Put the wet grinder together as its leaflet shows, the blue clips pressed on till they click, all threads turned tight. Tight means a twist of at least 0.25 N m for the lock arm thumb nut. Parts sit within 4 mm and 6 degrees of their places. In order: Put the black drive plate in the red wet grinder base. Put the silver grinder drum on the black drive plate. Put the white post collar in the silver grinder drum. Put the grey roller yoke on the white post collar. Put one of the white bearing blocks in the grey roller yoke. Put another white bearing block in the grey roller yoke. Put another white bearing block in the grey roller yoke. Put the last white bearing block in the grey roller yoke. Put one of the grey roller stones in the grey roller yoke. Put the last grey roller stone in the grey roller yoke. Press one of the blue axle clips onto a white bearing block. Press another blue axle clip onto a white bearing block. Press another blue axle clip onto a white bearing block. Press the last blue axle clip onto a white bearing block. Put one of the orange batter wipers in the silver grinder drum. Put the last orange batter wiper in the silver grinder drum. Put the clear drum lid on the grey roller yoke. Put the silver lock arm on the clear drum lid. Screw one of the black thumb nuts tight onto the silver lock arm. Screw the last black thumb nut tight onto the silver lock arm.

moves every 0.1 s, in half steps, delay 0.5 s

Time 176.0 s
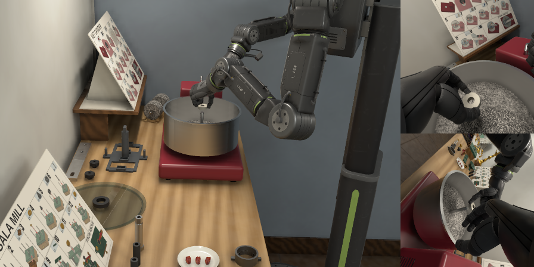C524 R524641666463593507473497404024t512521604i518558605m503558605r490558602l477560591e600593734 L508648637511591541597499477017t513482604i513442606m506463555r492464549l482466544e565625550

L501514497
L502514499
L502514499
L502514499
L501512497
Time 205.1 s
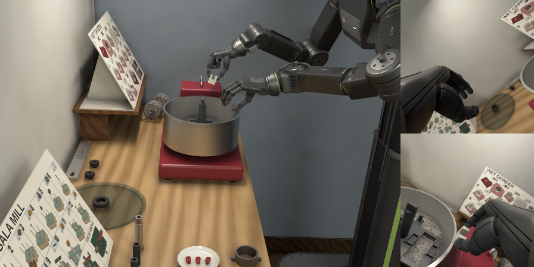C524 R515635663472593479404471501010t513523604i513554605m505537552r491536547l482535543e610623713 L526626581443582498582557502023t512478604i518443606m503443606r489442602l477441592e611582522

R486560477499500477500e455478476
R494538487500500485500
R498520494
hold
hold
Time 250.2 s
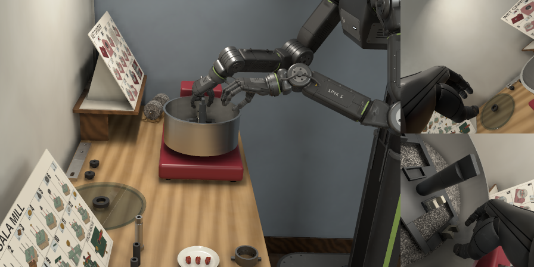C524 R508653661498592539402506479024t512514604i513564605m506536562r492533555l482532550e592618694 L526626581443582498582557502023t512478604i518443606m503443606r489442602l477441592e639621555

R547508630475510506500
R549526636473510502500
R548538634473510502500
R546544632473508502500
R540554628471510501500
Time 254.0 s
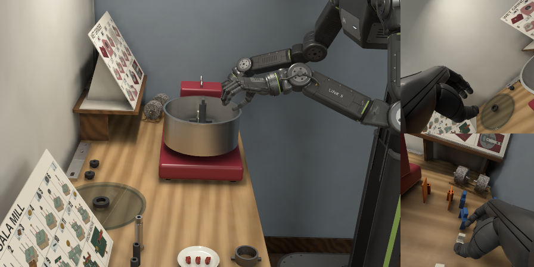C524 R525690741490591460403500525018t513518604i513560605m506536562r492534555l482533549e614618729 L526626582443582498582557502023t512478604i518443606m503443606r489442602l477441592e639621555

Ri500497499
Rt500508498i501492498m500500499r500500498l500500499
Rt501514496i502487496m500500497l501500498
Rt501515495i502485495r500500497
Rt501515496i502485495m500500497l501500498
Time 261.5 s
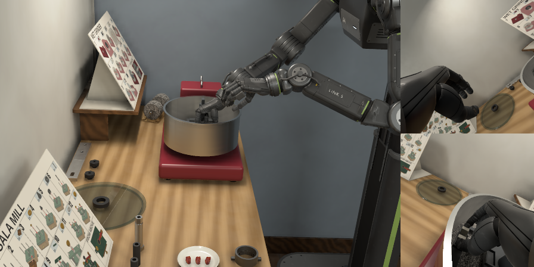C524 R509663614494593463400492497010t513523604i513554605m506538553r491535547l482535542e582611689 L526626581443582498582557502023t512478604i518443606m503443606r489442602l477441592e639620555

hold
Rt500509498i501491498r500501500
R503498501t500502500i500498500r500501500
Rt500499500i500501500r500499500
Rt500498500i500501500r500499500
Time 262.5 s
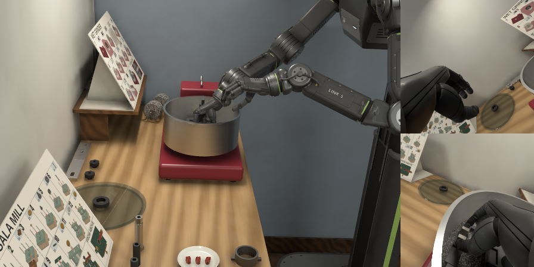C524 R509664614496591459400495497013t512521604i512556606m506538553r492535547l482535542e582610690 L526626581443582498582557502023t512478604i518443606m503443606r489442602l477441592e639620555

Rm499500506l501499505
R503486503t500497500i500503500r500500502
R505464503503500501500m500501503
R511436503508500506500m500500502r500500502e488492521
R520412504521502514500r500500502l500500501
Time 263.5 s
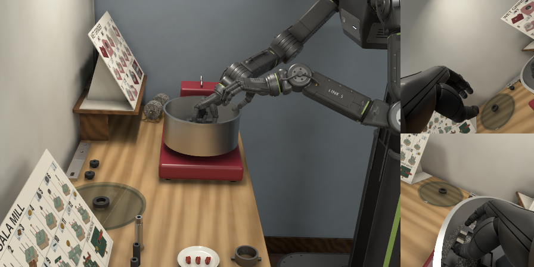C524 R510656614493593463400492497024t512514604i512564606m505537562r492534554l482533549e581610692 L526626581443582498582557502023t512478604i518443606m503443606r489442602l477441592e639620555

R558460597539508511500e646596463
R557480616538512507500e682604445
R559494635540516506500e671576457
R560498638540516506500e646550479
R562498638540514506500e626532500
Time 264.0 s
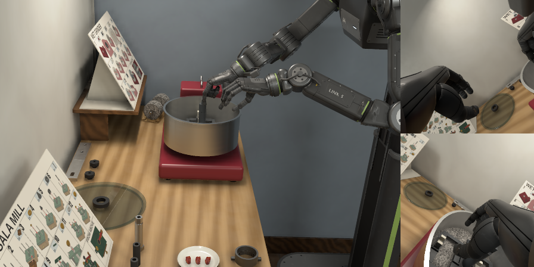C524 R519637623477597492403476496024t512514604i512564606m505536562r492534556l482533550e582611696 L526626581443582498582557502023t512478604i518443606m503443606r489442602l477441592e639620555

R561498636540514506500e611522513
R559502635542512506500e609514514
R555510636541512504500e606508517
R549524636539512503500e591502536
R540538634533510498500
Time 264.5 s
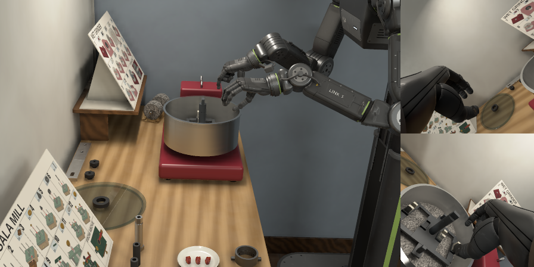C524 R529635647473595516404473497024t512514604i512564606m505536562r492534556l482533550e614627690 L526626581443582498582558502023t512478604i518443606m503443606r489442602l477441592e639621555

R527556632525506492500
R515570627517504488500
R504582620512504486500
R499588616510502484500
R495592611509502482500
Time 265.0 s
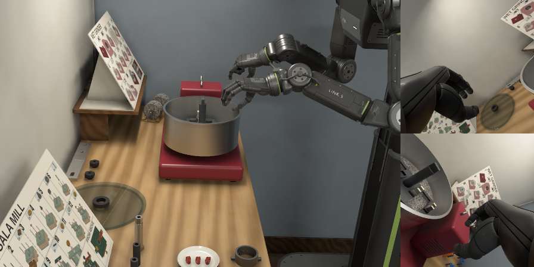C524 R540638677474586544404472497024t512514604i512564606m505536562r492534556l482533550e634628696 L526626581442582498582558502023t512478604i518443606m503443606r489442602l477441592e639620555

R495592611509502482500
R495594611509502482500
R494594609510502484500e483486553
R494592607508502485500
R492586603508502485500
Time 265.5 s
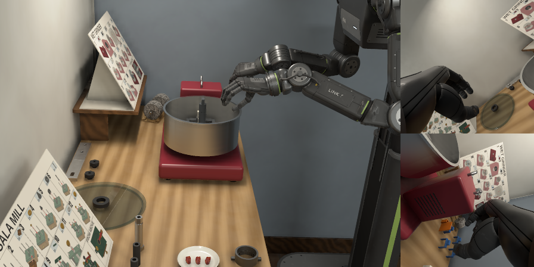C524 R541656702484584551402483497024t512514604i512564606m505536562r492534556l482533550e639626711 L526626582443582498582557502023t512478604i518443606m503443606r489442602l477441592e639620555

R495578592506502486500
R497564576505502488500
R499546557504500492500
R499530538503500495500
hold
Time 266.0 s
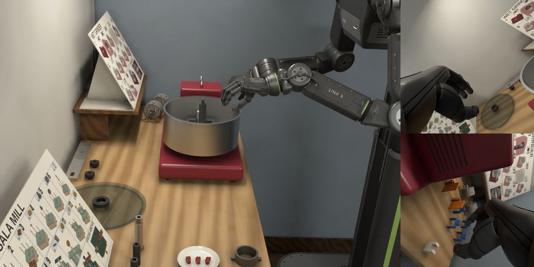C524 R539673722493582556400494497024t512514604i512564606m505536562r492534556l482533550e636624721 L526626582443582498582557502023t512478604i518443606m503443606r489442602l477441592e639621555

R500506508
hold
hold
hold
hold
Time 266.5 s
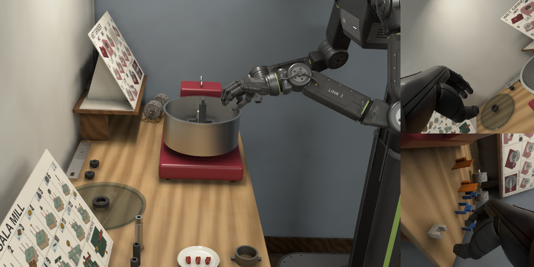C524 R539683734499581559400500498024t512514604i512564606m505536562r492534556l482533550e632623724 L526626582443582498582557502023t512478604i518443606m503443606r489442602l477441592e639621555

hold
R501498497
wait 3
R503518497
R503536497500498500500t500503500i500497500
R505552496t501504500i501495499
R504554499t501509499i501490498m500500498r500500498l500500499
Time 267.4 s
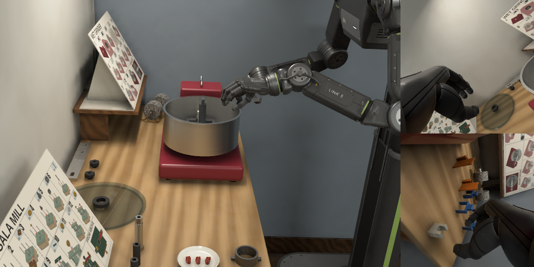C524 R539683734499581559400500498024t512514604i512564606m505536562r492534556l482533550e632623724 L526626582443582498582557502023t512478604i518443606m503443606r489442602l477441592e639621555

R504544499500498500500t500504500i500495500m500501500r499500500l500499500
R504532499t500504500m500500501r500500501
R504518499i499498501m500500501r500500501l500500501
R502510499t500503500i500496500
Rt500504500i500495500
Rt500501500i500498500
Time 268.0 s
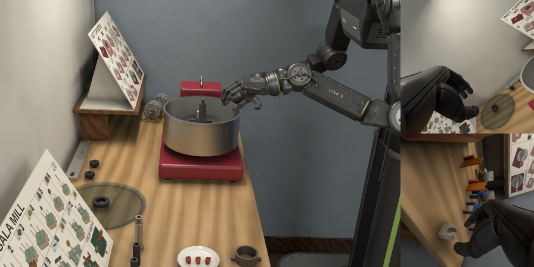C524 R539692733498581559400500497013t513520604i513557604m505537561r492534555l482533549e630624721 L526626582443582498582557502023t512478604i518443606m503443606r489442602l477441592e639621555

Rt501506499i501493498m500500499r500500499l500500499
Rt501512497i502488496m500500497r500500497l501500498
Rt502515496i503485495
Rm500500497l501500498
Rt502516495m500500497r500500498l501500498
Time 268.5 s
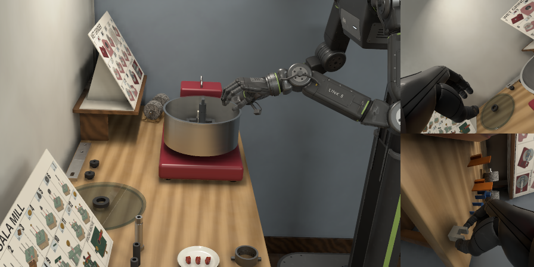C524 R539695733498581559400500496012t512521605i512555606m505536562r492534556l482533550e629624720 L526626582443582498582557502023t512478604i518443606m503443606r489442602l477441592e639621555

R503496501r500500498
R502480499t502515496i501485495m500500497r500500498l500500498
R502460499
R502444499m500500498r500500498l500500498
R504440499m500500498r500500498
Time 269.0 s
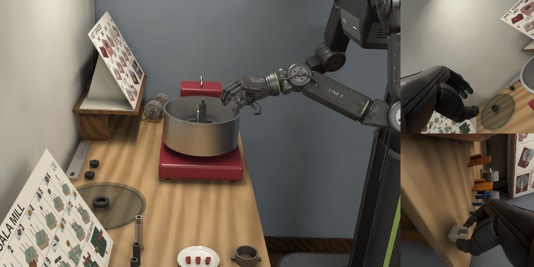C524 R539695733498581559400500496010t513523604i514554605m505537558r492533553l483533547e629624720 L526626582443582498582558502023t512478604i518443606m503443606r489442602l477441592e639621555

R502448499
R502460499
Rm500501499r500501499l500501499
hold
hold
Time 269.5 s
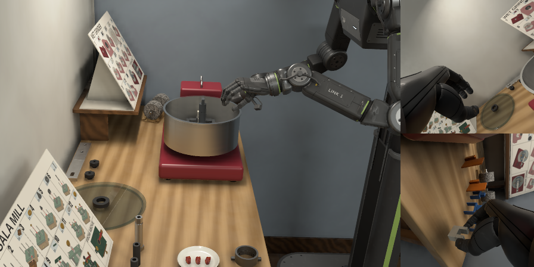C524 R539687733498581559400500496010t513523604i513554605m505537555r492533550l482533545e632623722 L526626582443582498582558502023t512478604i518443606m503443606r489442602l477441592e639621555

hold
Rm500500499r500501499l500501499 B500501500
B498507500
B494519500
B490533500
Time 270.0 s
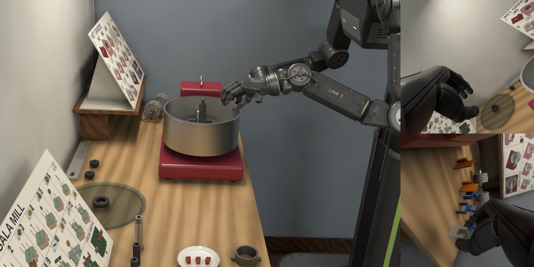C524 R539683733498581559400500496010t513523604i513554605m505538553r492534548l482534544e633623724 L526626582443582498582557502023t512478604i518443606m503443606r489442602l477441592e639621555

R505492490r499501499 B487544500
B485553501
B484558501
B483559500
B484555500
B486549501
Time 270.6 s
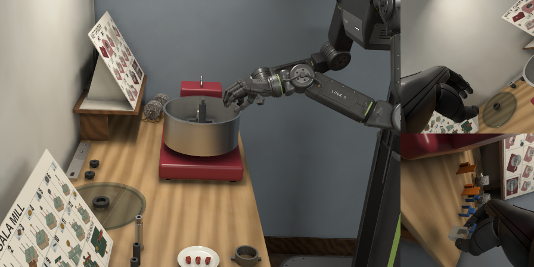C524 R543683722498581558400500496010t513523604i513554605m505538552r492535547l482535543e637623712 L530626570443582498582557502023t512478604i518443606m503443606r489442602l477441592e643620543

B489540501
B492528500
B496514500
hold
hold
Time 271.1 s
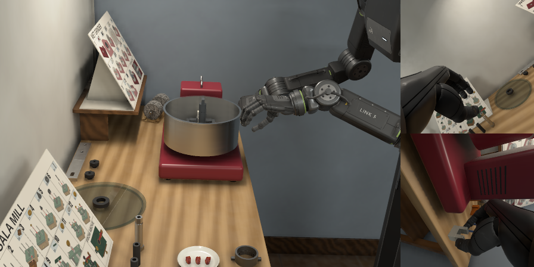C524 R551682693498581559400500496010t513523604i513554605m505538552r491536547l482535543e646623683 L539626542443582498582558502023t512478604i518443606m503443606r489442602l477441592e652621514

hold
hold
hold
hold
hold
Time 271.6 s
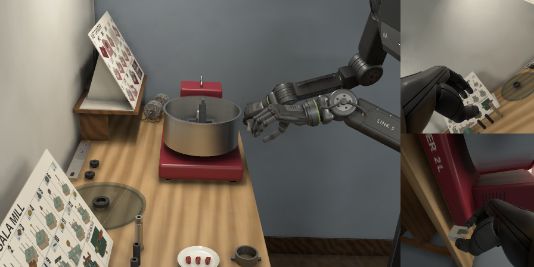C524 R554683684498581559400500496010t513523604i513554605m505538552r491536547l482535543e648622675 L542626533443582498582558502023t512478604i518443606m503443606r489442602l477441592e654621507

hold
R499478490
R499450475
R495416458
R494394447
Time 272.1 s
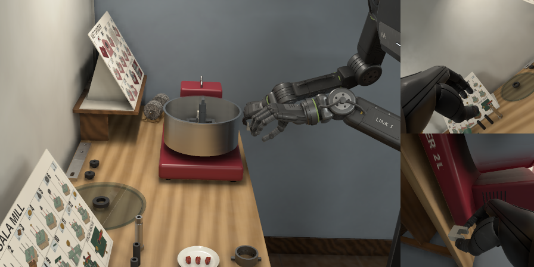C524 R554682684498581559400500496010t513523604i513554605m505538552r491536547l482535543e648623675 L542626532443582498582558502023t512478604i518443606m503443606r489442602l477441592e654621506

R492380440
R490374436
R490372434t500515496e475518453
R487372433e470526417
R481378426e461532368
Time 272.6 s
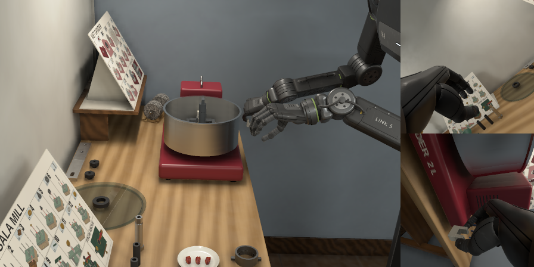C524 R553672678497581559400500496010t513523604i513554605m505538552r491536547l482535543e648623675 L542626532443582498582558502023t512478604i518443606m503443606r489442602l477441592e654621506

R468390418e449526323
R449422405e432512324
R430458396502502499500
R416496394e412484421
R408524399501502502500e406478469
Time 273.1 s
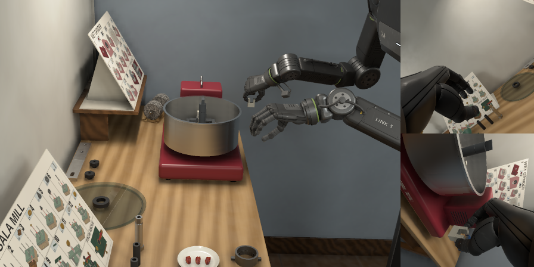C524 R551648666497581558400500496010t513523604i513554605m505538552r491536547l482535543e644626664 L542626532443582498582557502023t512478604i518443606m503443606r489442602l477441592e654621506

R406544406e403472499
R405556412e396464510
R407564422e395456506
R407570437498500501500e395450499
R415570462e407448498
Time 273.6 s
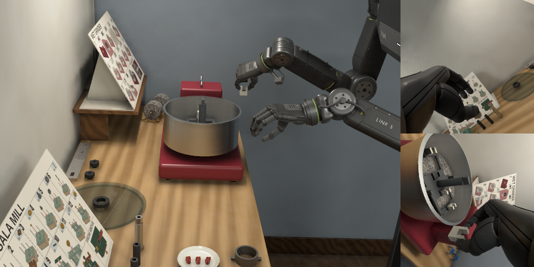C524 R536638644499581559400501497010t512523604i513554605m505538552r491536547l482535543e628626639 L542626532443582498582557502023t512478604i518443606m503443606r489442602l477441592e654621506

R426564485e419450502
R446552502e440460502
R463538509
R482522510t502515496i502486496
hold
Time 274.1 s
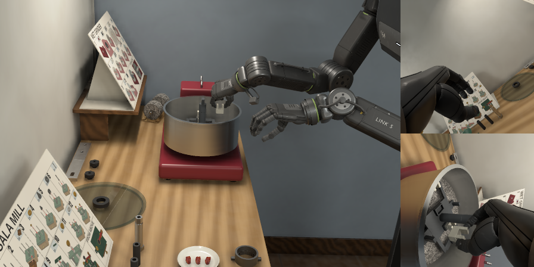C524 R516651628499580560400500498010t512523604i513554605m505538552r491536547l482535543e607617639 L542626532443582498582557502023t512478604i518443606m503443606r489442602l477441592e655621506

R499502503499500503500
hold
hold
hold
R503502503501500504500
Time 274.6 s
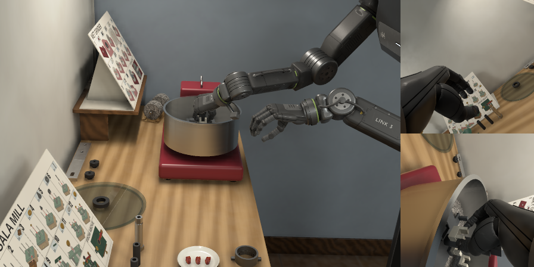C524 R508658629499581559400500498010t512523604i513554605m505538552r491536547l482535543e598612638 L542626532443582498582557502023t512478604i518443606m503443606r489442602l477441592e655621506

R507506502505500509500
R509510501509500516500
R508512500510500520500
R508512500510500520500
R506512500509500514500
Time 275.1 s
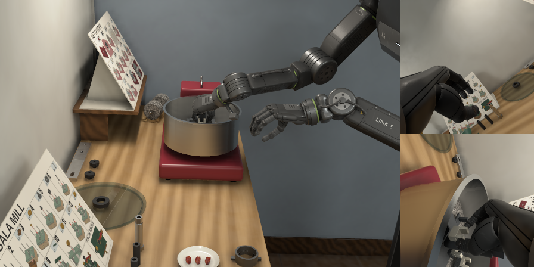C524 R508659629497581559400498498010t512523604i513554606m505538552r491536547l482535543e599612639 L542626532443582498582557502023t512478604i518443606m503443606r489442602l477441592e655620506

R505510503505500509500
R503510501
R504508501
R506504498
R506504498499500496500
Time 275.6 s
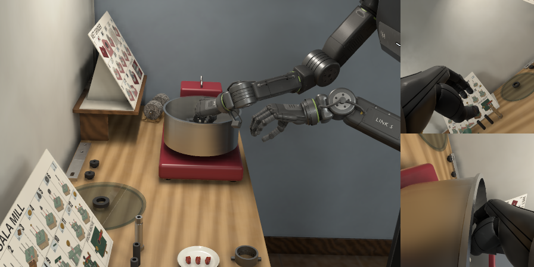C524 R509661629488576564401487497010t513523604i513554606m505538552r491536547l482535543e601614639 L542626532443582498582557502023t512478604i518443606m503443606r489442602l477441592e655621506

R503504501495500489500
R497506505488500483500
R503498501500500500500
hold
Rt504514496
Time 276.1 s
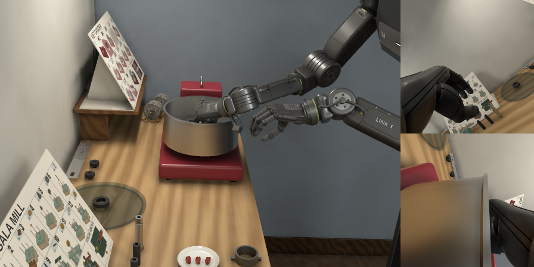C524 R509663628488575565401486497010t512523604i512555606m505538552r491536547l482535543e601614638 L542626532443582498582558502023t512478604i518443606m503443606r489442602l477441592e655620506

R503500501
hold
hold
R503494501
R501490502
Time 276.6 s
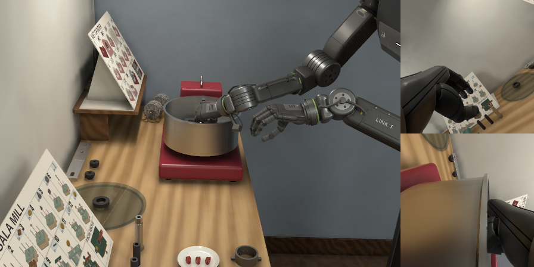C524 R509663628489576564401488497010t512523604i512555606m505538552r491536547l482535543e601613638 L542626532443582498582557502023t512478604i518443606m503443606r489442602l477441592e655621506

hold
hold
R503496501
hold
hold
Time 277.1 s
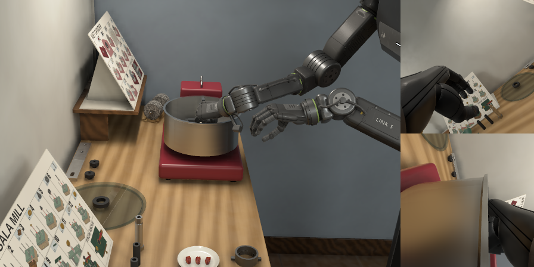C524 R509662628489576564401488497010t514523604i513554606m505538552r491536547l482535543e601614638 L542626532443582498582557502023t512478604i518443606m503443606r489442602l477441592e655621506

hold
Rt500515495
hold
R503498503
hold
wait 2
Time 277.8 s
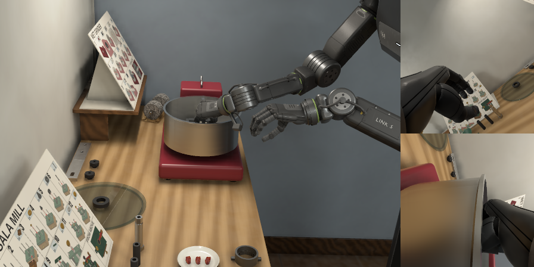C524 R509662628489576564401488497010t514523604i513554606m505538552r491536547l482535543e601614638 L542626532443582498582557502023t512478604i518443606m503443606r489442602l477441592e655621506

hold
R503498503501496502500
R503498503501492504500
R503498503502492506500
R503500503501492504500
R503504503
R503506501t500514496i503484495
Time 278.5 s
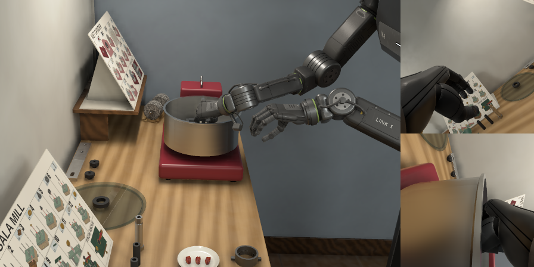C524 R509661628489576564401488497010t513523604i512555606m505538552r491536547l482535543e602614638 L542626532443582498582557502023t512478604i518443606m503443606r489442602l477441592e655621506

R504506499
R506502498
R504502499496500493500
R501504502491500484500
R495506506487500479500
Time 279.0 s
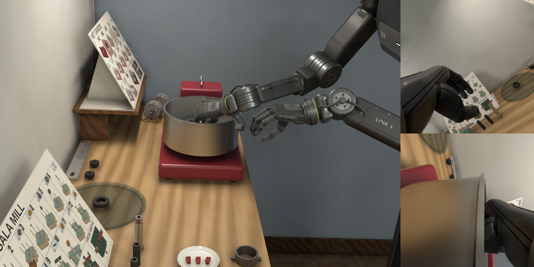C524 R509662629484575564401486492010t513523604i513555606m505538552r491536547l482535543e603615640 L542626532443582498582557502023t512478604i518443606m503443606r489442602l477441592e655621506

R494506506486500477500
R494508506490500482500
R503498501502500506500t504514496
R505498503505500511500
hold
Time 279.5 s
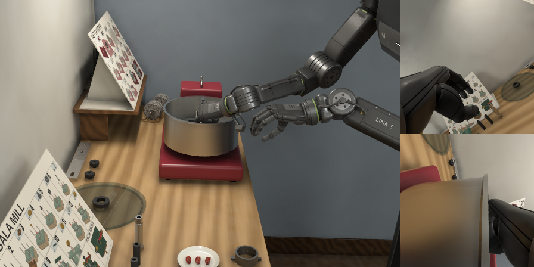C524 R509663628489578562401492492010t511524604i513555606m505538552r491536547l482535543e602614640 L542626532443582498582558502023t512478604i518443606m503443606r489442602l477441592e655620506

hold
R504500501
hold
R503498501
R503492501
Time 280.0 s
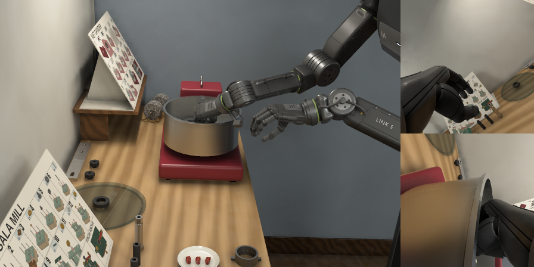C524 R509663628490579561401493492010t512523604i514554606m505538552r491536547l482535543e602614640 L542626532443582498582557502023t512478604i518443606m503443606r489442602l477441592e654621506

R503488501t505515496i502485495
hold
hold
R503496501
hold
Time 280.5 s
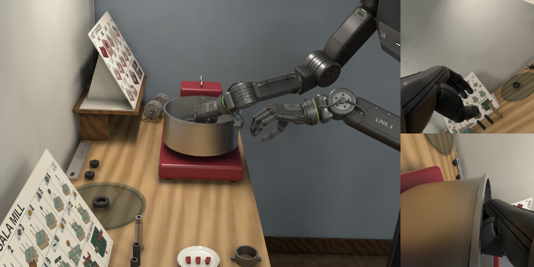C524 R509663628490579561401493492010t512523604i514554606m505538552r491536547l482535543e602614640 L542626532443582498582557502023t512478604i518443606m503443606r489442602l477441592e655621506

Rt500515496
hold
R503498503504500505500
R503498503505498511500
R505498503506496513500
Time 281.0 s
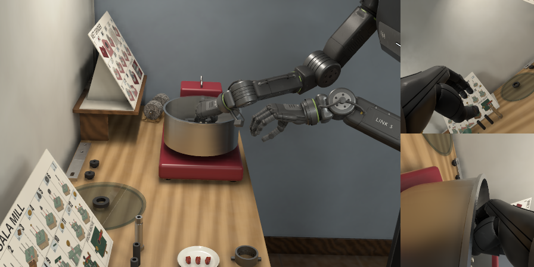C524 R509662628490579561401493492010t515523604i514554606m505538552r491536547l482535543e602614640 L542626532443582498582557502023t512478604i518443606m503443606r489442602l477441592e655621506

R505498503506496513500
R503502503
R503508503
R504508501
R506504498
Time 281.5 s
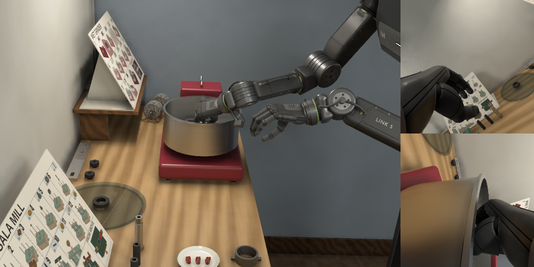C524 R509661629487577562401490492010t515523604i514554606m505538552r491536547l482535543e603615641 L542626532443582498582557502023t512478604i518443606m503443606r489442602l477441592e655621506

R504502499496500495500
R501502502493500485500
R495504506489500478500
R494506506488500476500
R494506506490500482500
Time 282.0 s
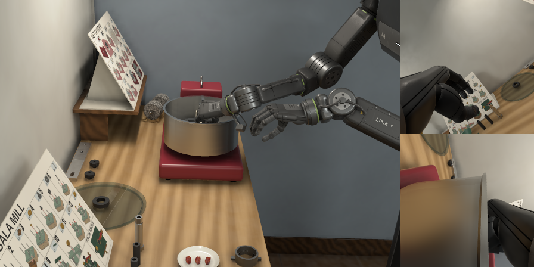C524 R510662629483575564402486490010t515523604i514554606m505538552r491536547l482535543e604616641 L542626532443582498582557502023t512478604i518443606m503443606r489442602l477441592e655621506

R497506503
R501504502
hold
hold
hold
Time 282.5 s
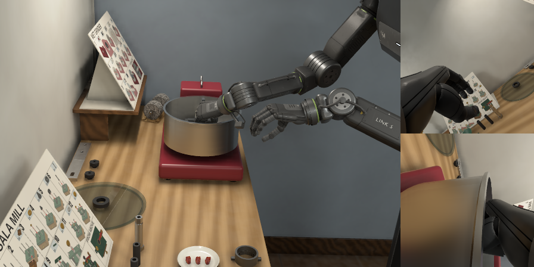C524 R509664629491580560401496491010t514523604i514554606m505538552r491536547l482535543e601614640 L542626532443582498582557502023t512478604i518443606m503443606r489442602l477441592e655621506

R501500502t501513497i501487496
Rt500505499i500495499
Rt500499500i500501500
hold
Rt501499500i501502500
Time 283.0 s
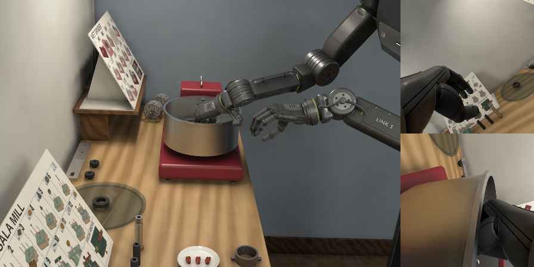C524 R509664629494581558400499491010t513523604i513554606m505538552r491536547l482535543e600613640 L542626532443582498582557502023t512478604i518443606m503443606r489442602l477441592e655620506

Rt501498500i501502500
Rt500496500i500505500
Rt500494500i500506500m500499505r500498502l500499501
Rt499496500i499504500m500499507r500498505l500498505
Rt499499500m500499507r500499504l500499503
R503486501m500500505r500500503
R503468501m500500503r500500502l501499502
R503450501m500500502l501499503
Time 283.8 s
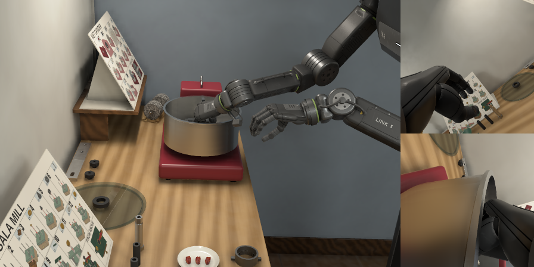C524 R509665629494581558400499491017t513519604i514559606m505538552r491536547l482535543e600613640 L542626532443582498582557502023t512478604i518443606m503443606r489442602l477441592e655621506

R503440501r500500502
R503442503r500500502
R503454503l500500501
R503470503r500500502l500500501
R503484501
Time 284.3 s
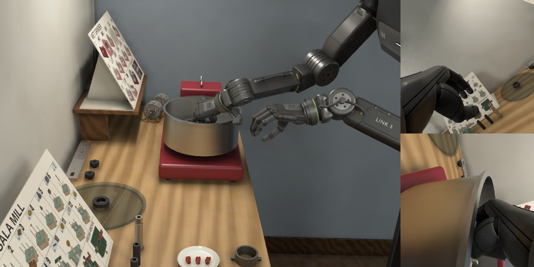C524 R509662629494581558400499491020t512516604i513562606m505536561r491534552l482533547e601614641 L542626532443582498582557502023t512478604i518443606m503443606r489442602l477441592e655620506

hold
hold
hold
hold
Rt500497500i500504500m500500504r500500501
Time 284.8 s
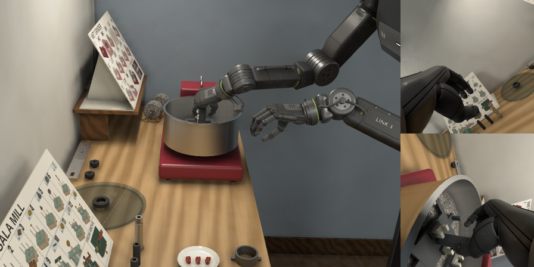C524 R509652629493581558400499490020t512517604i513562606m505536562r491534555l482532550e601614642 L542626532443582498582557502023t512478604i518443606m503443606r489442602l477441592e655621506

Rt500489501i501513501m499502517r500498510l501499503
Rt500480500i503519500m498520535r499506531l501501522
Rt500477499i505522498m498547538r496537545l498520539
Rt500483498m499545526r498557535l493549534
Ri502508498m500535508l493551515
Rm500516500r501522500l497534499
Rr501508498l500513495
